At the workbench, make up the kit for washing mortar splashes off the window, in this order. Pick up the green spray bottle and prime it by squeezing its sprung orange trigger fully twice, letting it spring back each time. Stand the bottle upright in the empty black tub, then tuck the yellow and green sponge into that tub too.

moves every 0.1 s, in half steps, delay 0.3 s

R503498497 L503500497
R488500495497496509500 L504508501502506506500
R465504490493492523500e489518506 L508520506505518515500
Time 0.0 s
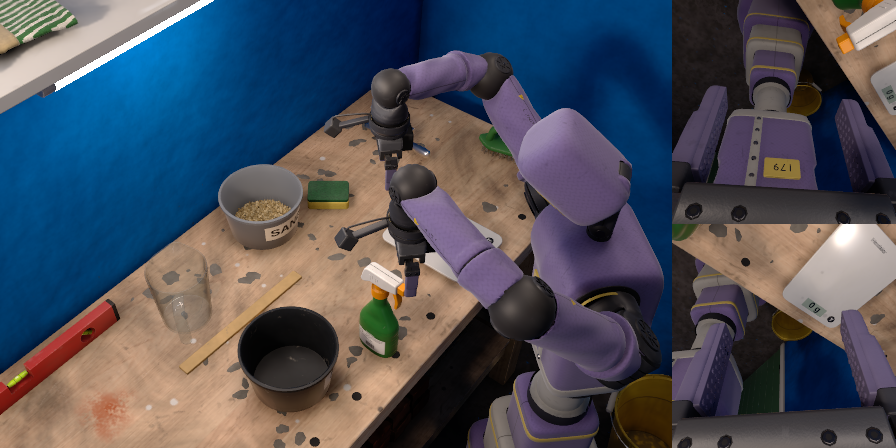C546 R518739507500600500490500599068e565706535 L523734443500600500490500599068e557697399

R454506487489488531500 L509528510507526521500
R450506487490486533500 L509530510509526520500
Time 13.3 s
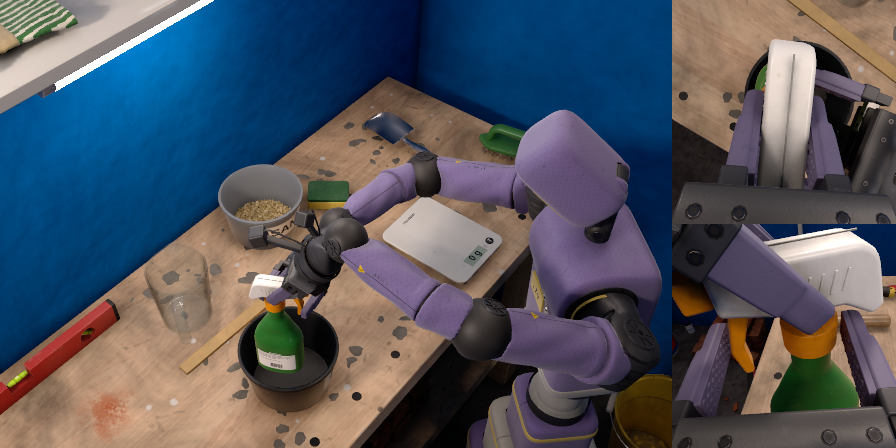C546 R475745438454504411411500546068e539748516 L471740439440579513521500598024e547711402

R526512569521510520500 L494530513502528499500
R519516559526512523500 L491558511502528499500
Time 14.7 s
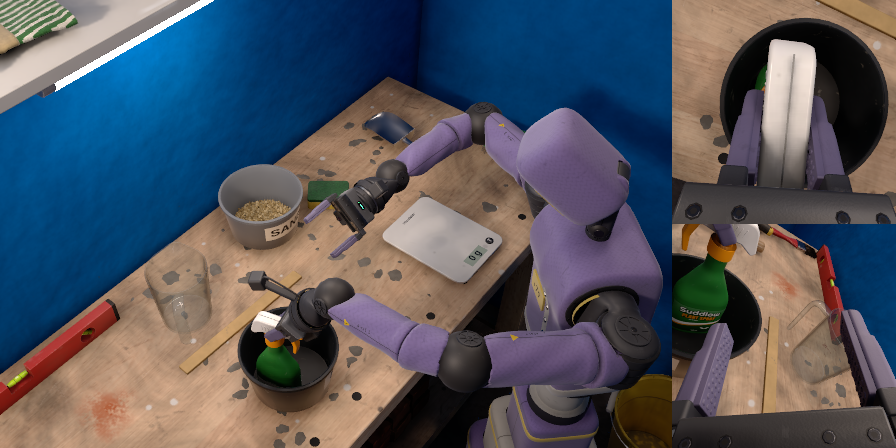C546 R487755482429515431440436548068e568742546 L468770443444578526541500591024e542727398

hold
R504496494
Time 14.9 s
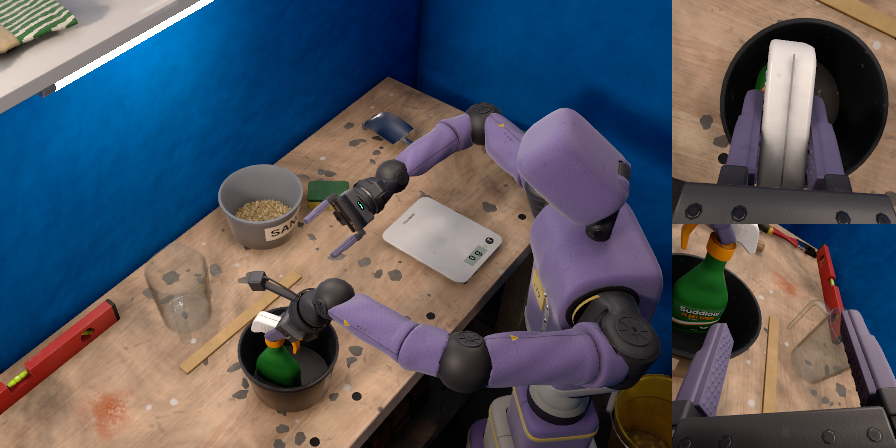C546 R487755482429515431440436548068e568743546 L468770443444578526541499591024e542727398

R504496492
hold
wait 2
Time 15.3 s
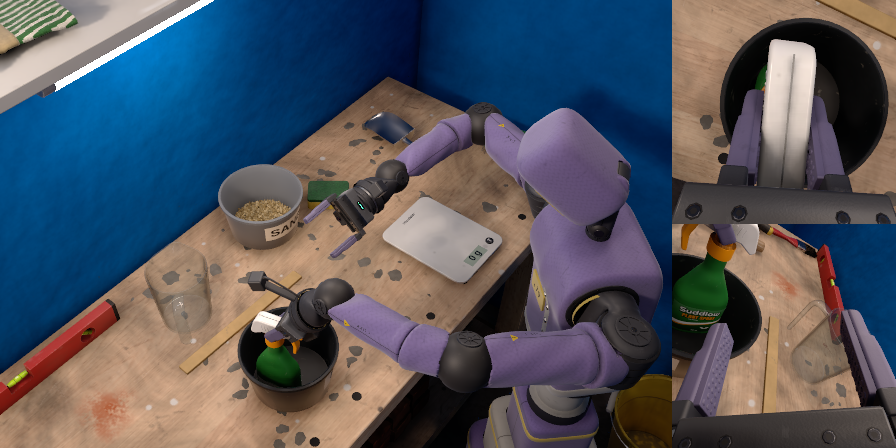C546 R487755482429515431440436548068e568743546 L468770443444578526541499591024e542727398

R508504518512506511500 L505500496500500500540
R513512542524512522500 L505500496500500500540
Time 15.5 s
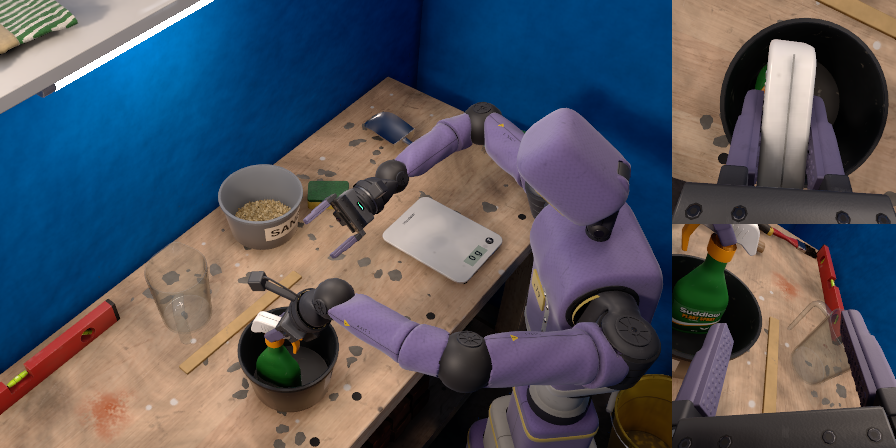C546 R487755481429515431440436548068e568742546 L468770443444578526541499591024e542727398

R516514550527512525500 L506500498498500501540
R513514548527512525500 L506500498498500501540
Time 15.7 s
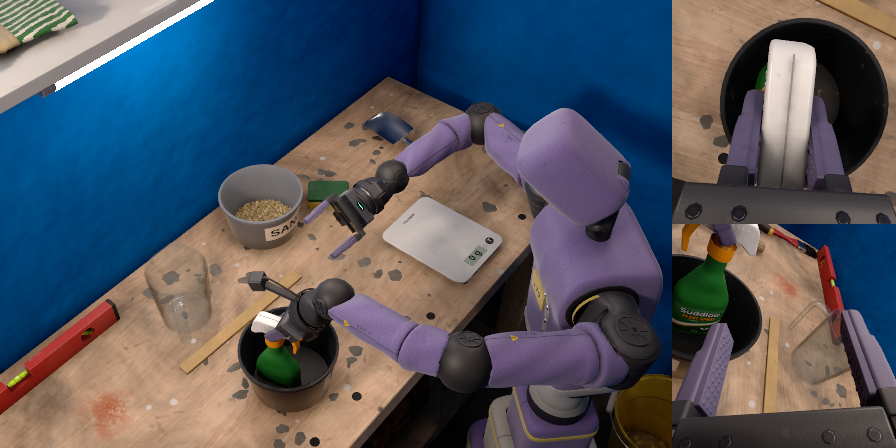C546 R487755482429515432441435548068e568742546 L468770443444578526541499591024e542727398

R513518548526510523500 L506498498500500500527
R515520548528508522500 L505496496
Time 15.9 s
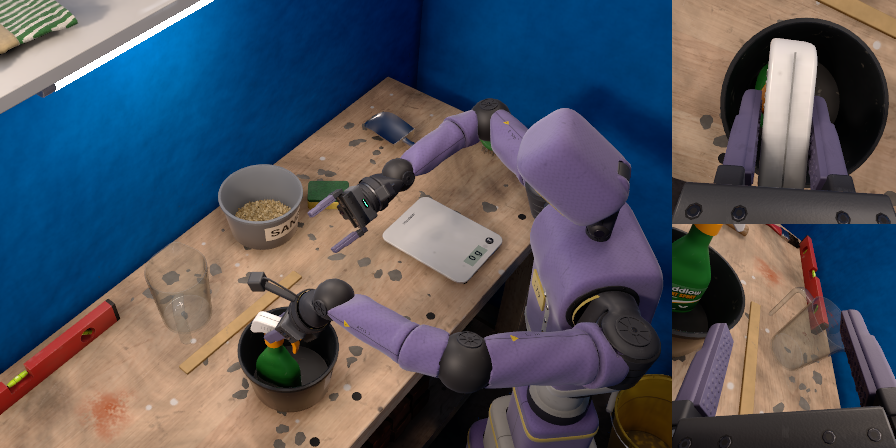C546 R489757488424514437450425543068e571741547 L468770443444578526541499591034e542727398

R516520550530508522500 L511482494
R516520550530506520500 L520464491
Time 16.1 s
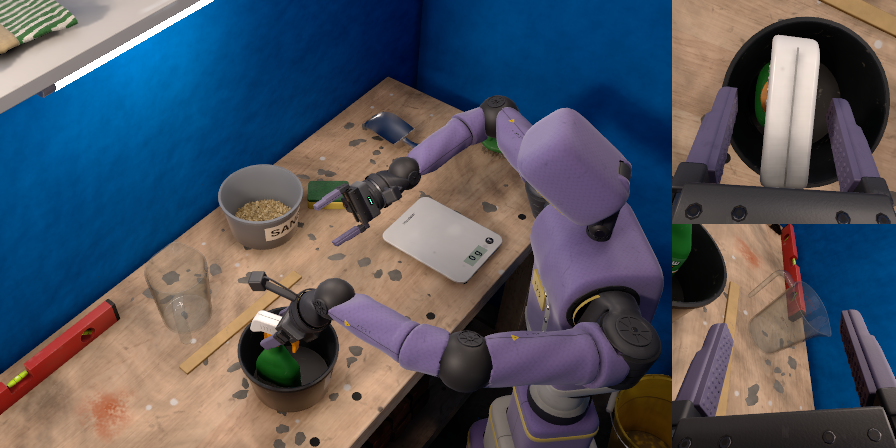C546 R490759494420513441459417537068e575741549 L468770443444579526541500591063e542727399

R518522549530504520500 L527450487
R517526547531504517500 L530444482
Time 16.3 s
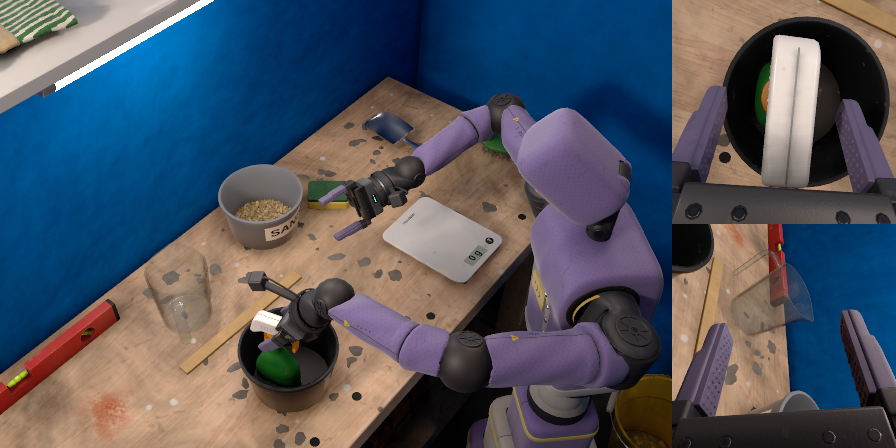C546 R491761500417512445468410528068e579740550 L469769442444579526541500591068e542727398

R517528545534502514500 L534446474500504500500e519466473
R519530544535498512500 L536450467
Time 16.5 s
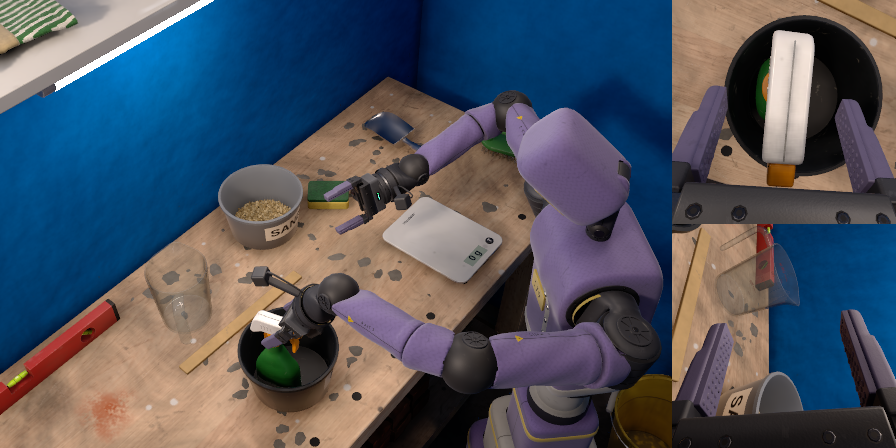C546 R493764506415512448475405518068e582739550 L471765442444579526541500591068e543725396

R519532540534494508500 L531460467500504500500
R518534536535494505500 L524472471500506500500
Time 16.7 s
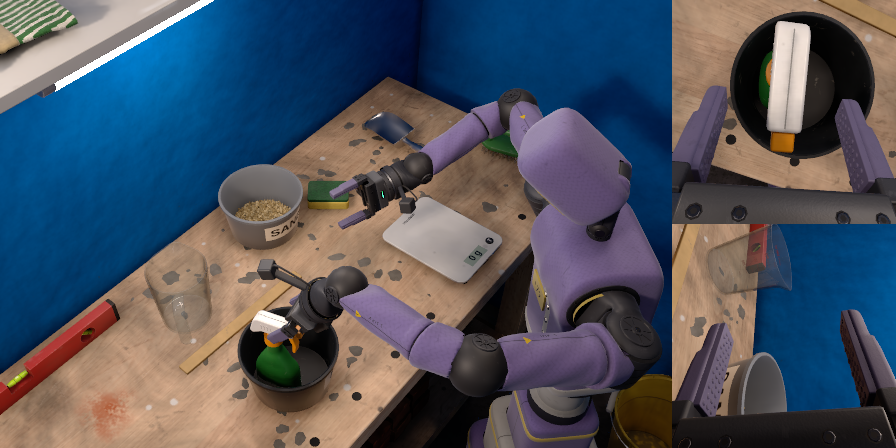C546 R495767511414513451482402507068e584738551 L474759440444578526542500591068e545721393

R517538532536492501500 L515484482
R516538529534490495500
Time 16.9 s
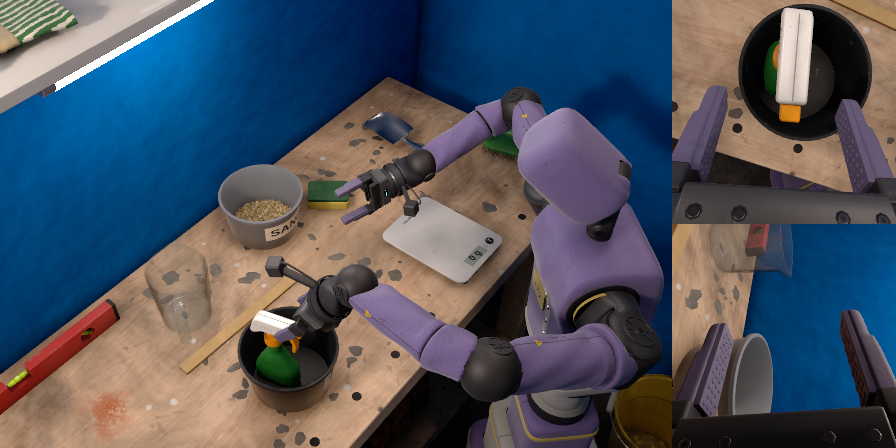C546 R497771516414516451486401493068e586737551 L477753436444578527543500590068e548717389

R516536529534490493500
R513534527535490493500
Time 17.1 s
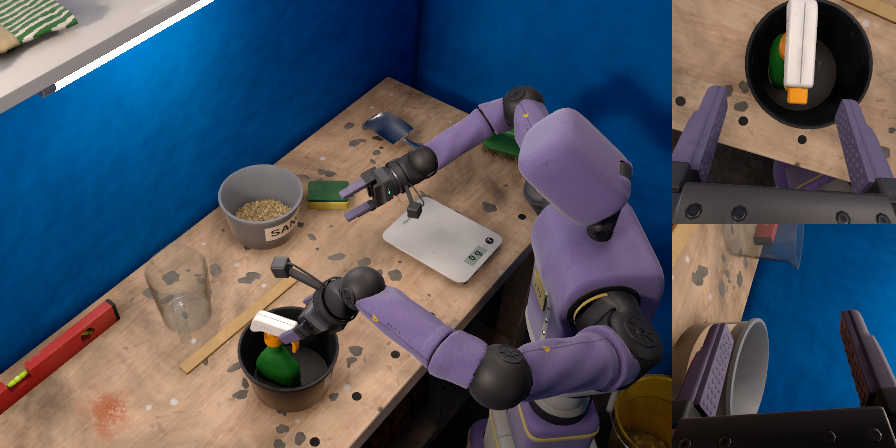C546 R498775520415521451488403479068e587737551 L479751433444578528545500589068e550716385

R511534528535490493500
R510532530535490493500
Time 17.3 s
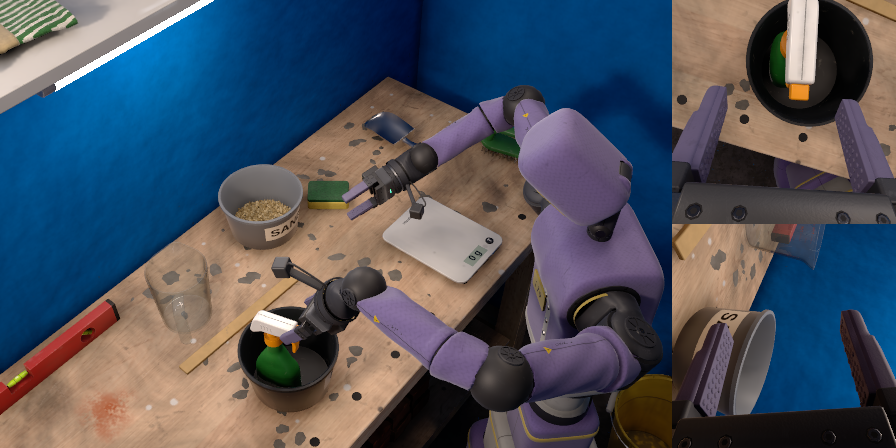C546 R500779524418529451487407466068e587736551 L480751433445578528545500589068e550716385

R506530532536490495500
R504528532536492495500
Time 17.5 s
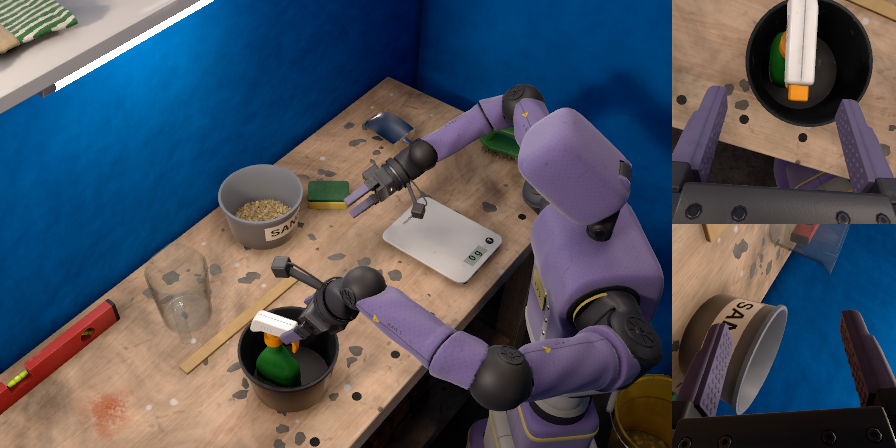C546 R500783527421538453486413453068e587736551 L480751433445578528545500589068e550716385

R503526535536492495500
R500524538536492495500
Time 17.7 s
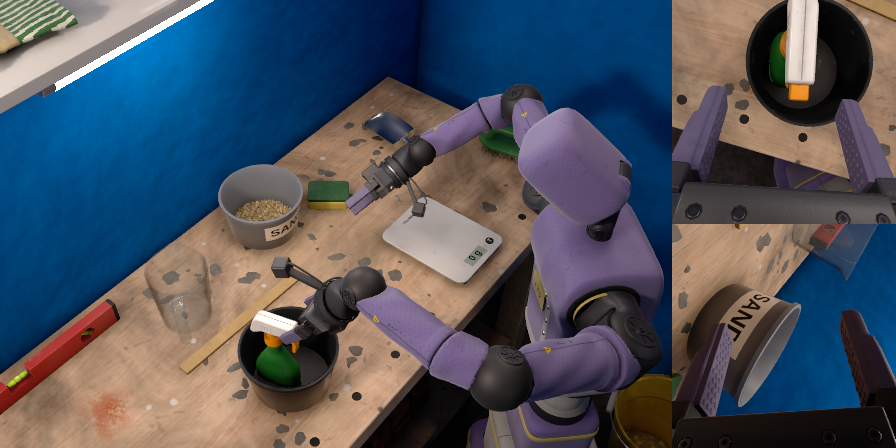C546 R501787531423546455486420441068e586735551 L480751433445578528545500589068e550716385

R498522539537494497500
R498520539537494497500
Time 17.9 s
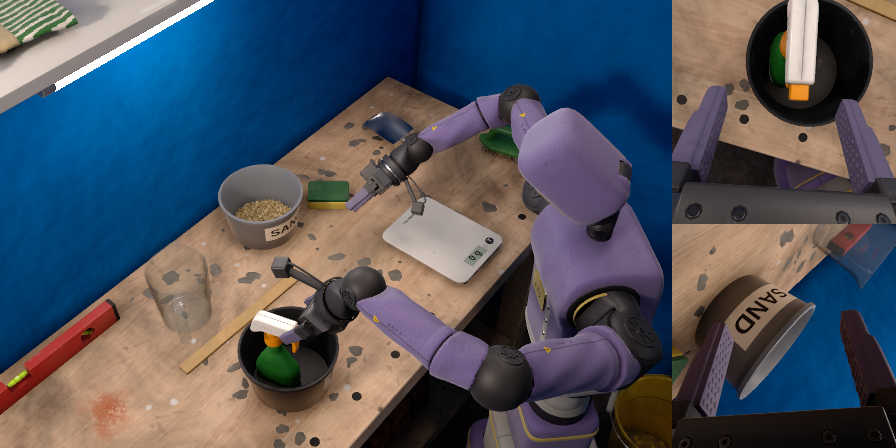C546 R501790535426553459487429430068e585736551 L480751433445578528545500589068e550716385

R496518541537494497500
R495518544537494498500
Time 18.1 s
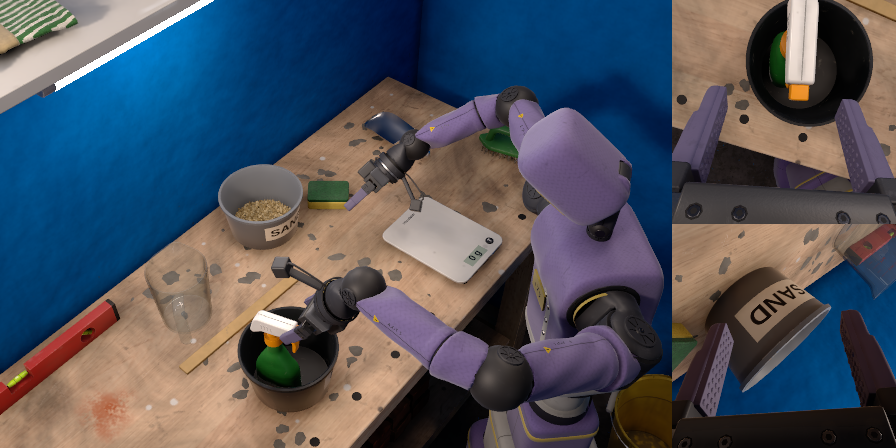C546 R500793540428560465488440421068e584736551 L480751433445578528545500589068e550716385

R493518544537494498500
R491516545537494498500
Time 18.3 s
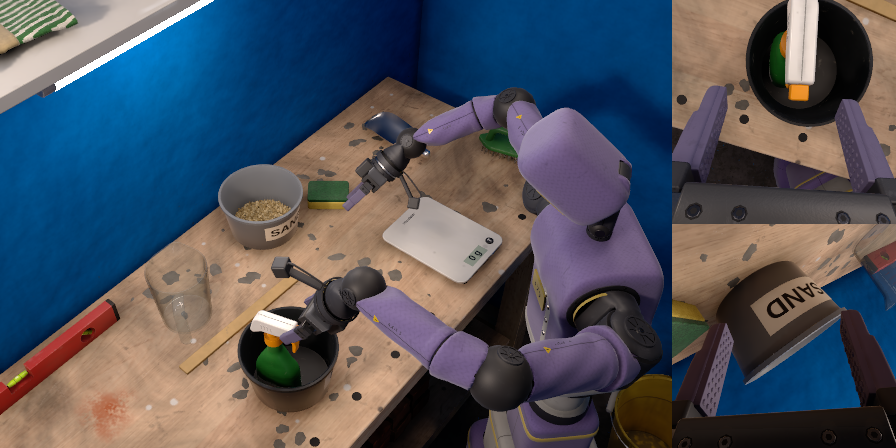C546 R499795544430565472490452413068e583737550 L480751433445578528545500589068e550716385

R491514543537496498500
R491512543537496498500
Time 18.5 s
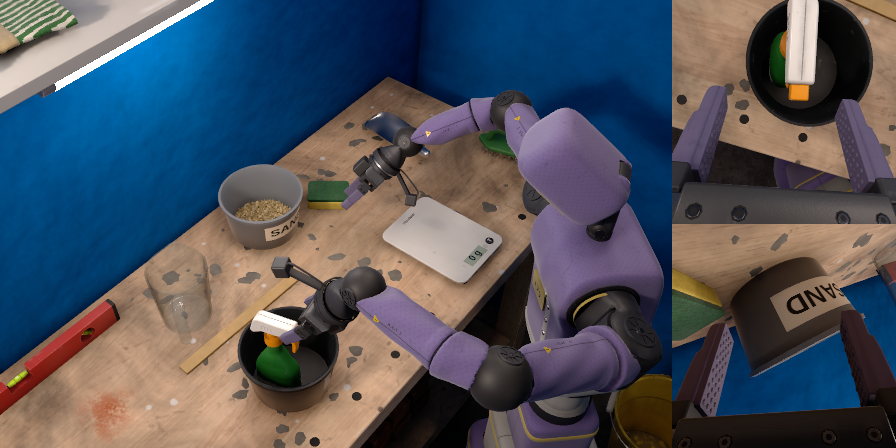C546 R498798549431569480492465407068e582739550 L480751433445578528545500589068e550716385

R491512545537494498500
R491514543537494498500
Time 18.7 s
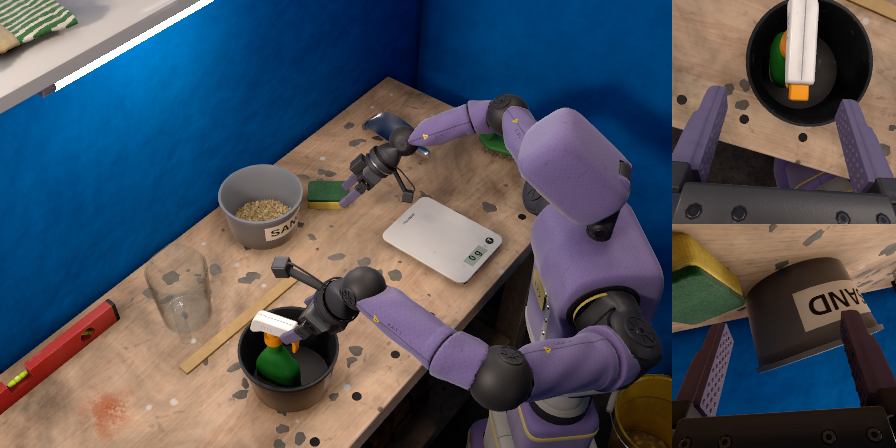C546 R497800554432572488494478403068e580741550 L480751433445578528545500589068e551716385

R489514544537494498500
R490512541535496499500
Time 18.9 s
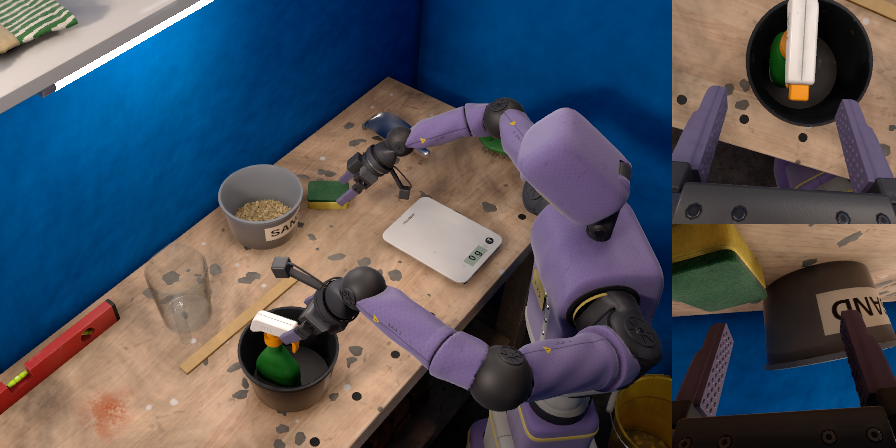C546 R495801559432573497495492400068e579743549 L480751433445578528545500589068e551716385

R497504522523498499500
R501498504
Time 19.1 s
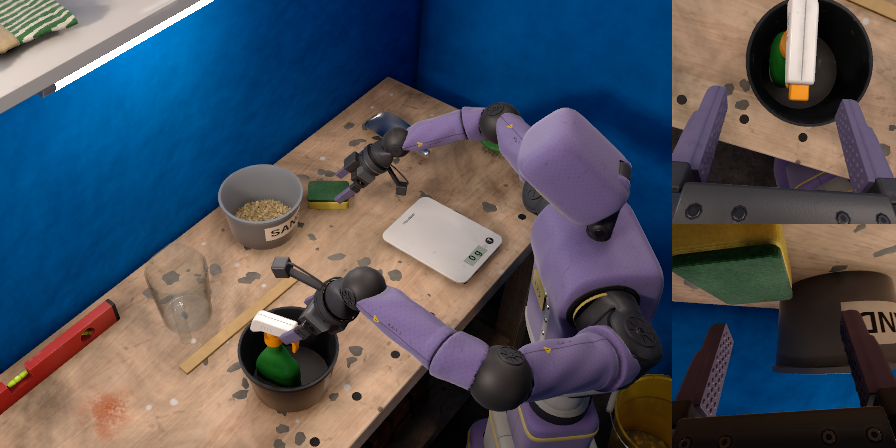C546 R494803564433574506498506400068e577745549 L480751433445578528545500589068e551716384

hold
hold
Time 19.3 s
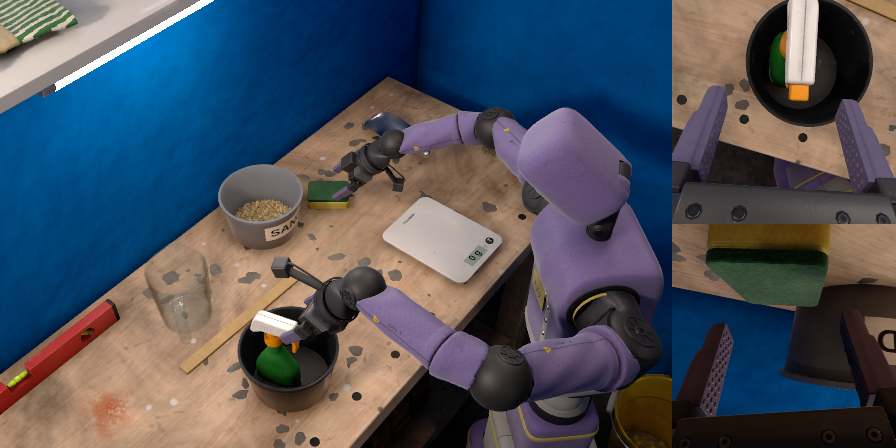C546 R492805569433573514499518402068e575747548 L480751433445578528545500589068e551716384

R503498497
hold
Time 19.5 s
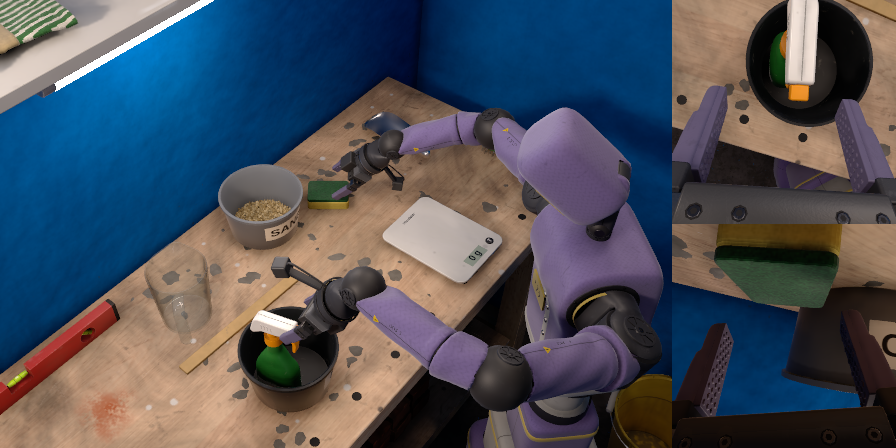C546 R492804569433573515499519402068e575748548 L480751433445578528545500589068e551716384

hold
L502498499
hold
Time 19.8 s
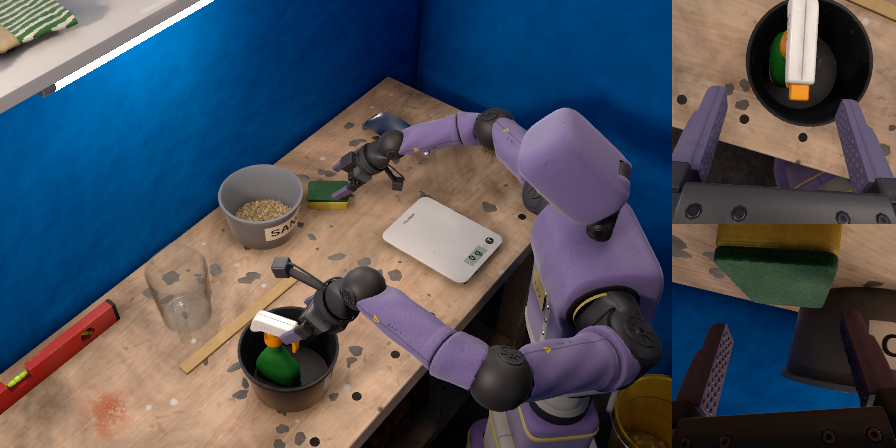C546 R492805569433573515499519402068e575748548 L480751433445578528545500589068e551716384

hold
hold
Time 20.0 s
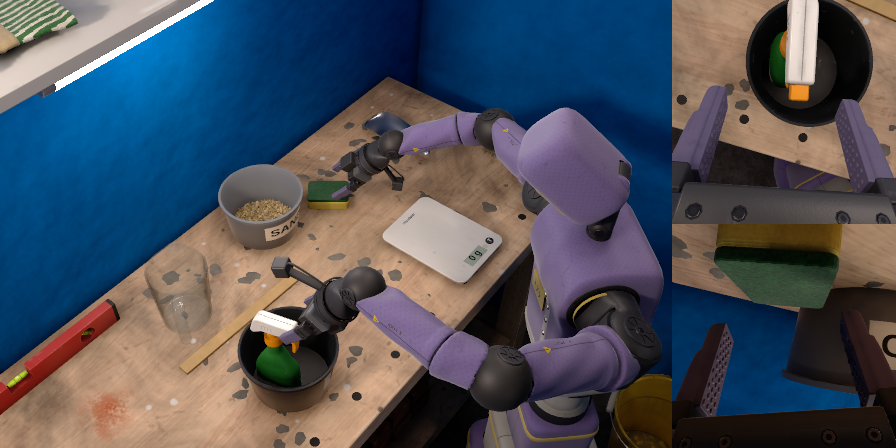C546 R492805569433573515499519402068e575748548 L480751433445578528545500589068e551716384

R510518497
R514536498
